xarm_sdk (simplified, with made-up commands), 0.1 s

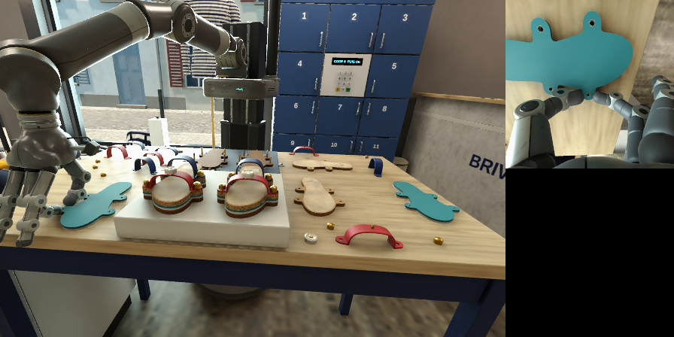R 822 -37 9, 5 2 -100, 95 29 5, 14, tips 0 -22 159, 30 111 167, 0 16 161, -30 107 171. Base. Camera 1090 498 284, -88 -32 -36, -35 93 3
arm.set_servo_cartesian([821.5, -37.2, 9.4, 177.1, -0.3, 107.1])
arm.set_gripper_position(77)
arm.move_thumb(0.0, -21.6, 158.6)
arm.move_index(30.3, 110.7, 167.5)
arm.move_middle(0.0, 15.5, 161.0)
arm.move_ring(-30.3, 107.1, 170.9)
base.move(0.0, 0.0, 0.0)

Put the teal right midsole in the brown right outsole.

arm.set_servo_cartesian([821.6, -37.1, 13.2, 177.0, -0.3, 107.1])
arm.set_gripper_position(0)
arm.move_thumb(0.0, -6.6, 150.2)
arm.move_index(30.3, 102.7, 172.5)
arm.move_middle(0.0, -8.1, 146.4)
arm.move_ring(-30.3, 109.2, 168.9)
